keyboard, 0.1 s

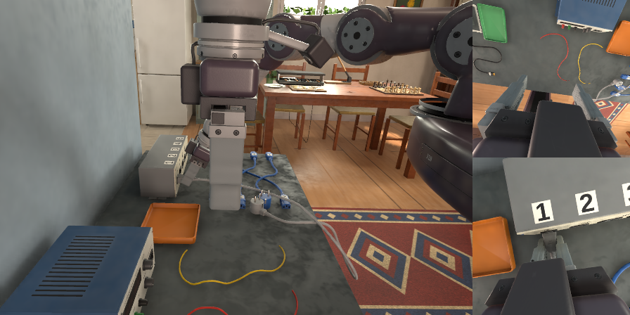R -126 400 819, -46 89 1, -2 -2 100, 23. L -5 144 310, 0 100 0, -1 0 100, 94. Camera 444, 2 37 93, 100 -4 0

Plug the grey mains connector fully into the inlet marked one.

R> a3 r1 x22 L> d1
